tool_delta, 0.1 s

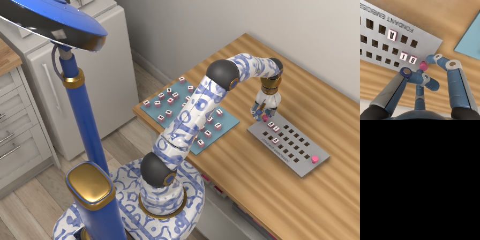R 262 1444 1220, 0 100 -3, -52 2 85, 36, tips 0 29 102, 21 12 147, -22 12 147. Base. Camera 1513, -3 76 65, 100 5 0

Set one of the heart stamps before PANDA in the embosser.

R541542499499500525501t500499499i501501500m500500500 B500500500
